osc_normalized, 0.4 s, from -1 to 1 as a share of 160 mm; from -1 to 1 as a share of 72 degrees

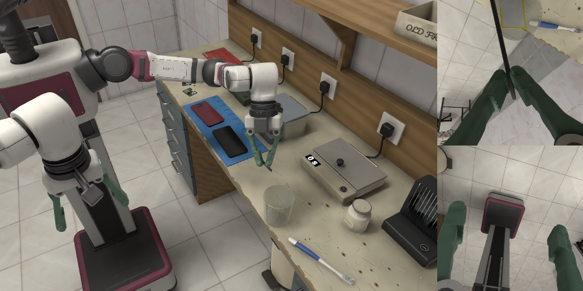R 524 52 326, 0 0 -100, 0 -100 0, 100. L 481 459 219, 38 -18 -91, 65 75 12, 3. Camera 974 120 808, -68 30 -67, 44 89 -5

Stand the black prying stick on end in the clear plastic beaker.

[0.000, -0.001, 0.000, 0.000, 0.000, 0.000, -1.00, 0.334, 0.143, 0.072, -0.132, -0.050, 0.166, 1.00]
